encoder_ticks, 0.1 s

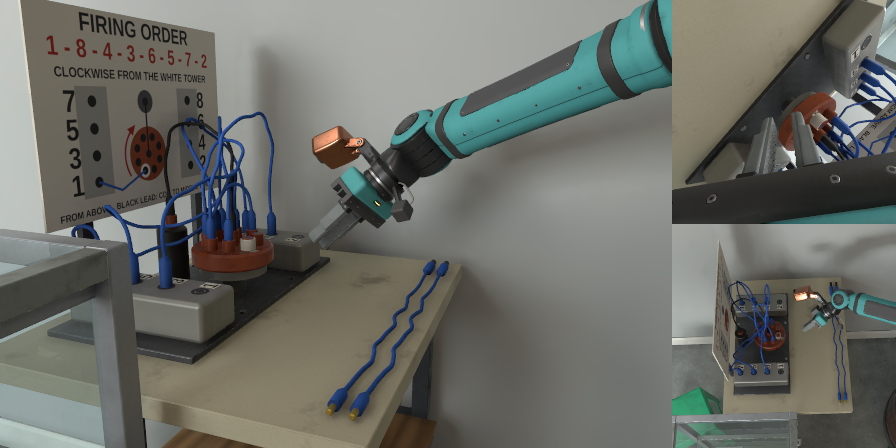R joints 50 7 104 49 47 -31, 641 -493 917, 72 0 -69, 50 70 52, 18. Camera 571 387 1142, 5 -97 -22, -100 -5 0
2613,2126,3229,2604,2586,1693,18

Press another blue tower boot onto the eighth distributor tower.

2584,2101,3246,2509,2613,1888,18
